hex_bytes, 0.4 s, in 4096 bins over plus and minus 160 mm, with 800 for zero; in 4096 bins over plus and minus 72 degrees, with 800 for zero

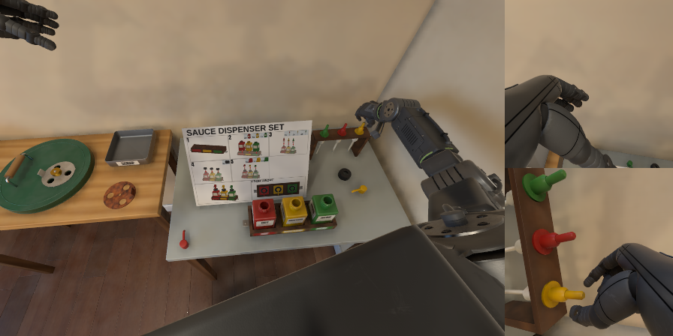R 419 579 596, 38 88 27, -58 0 82, 16, tips 13 20 105, 13 60 105, 5 37 63, -8 34 55, -18 33 50. L -308 156 357, 73 58 35, 44 -2 -90, 81, tips 13 10 103, 18 -89 104, 3 -89 105, -11 -90 102, -24 -88 86. Base. Head -20 56. Camera 767, 0 83 56, 100 0 0

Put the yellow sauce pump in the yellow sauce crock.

89F80290B8077FA7FBEF480184E8018017B5801800800800800800800800800800800800800800800800000800800800800800800800800800800800800800800800800800800800800
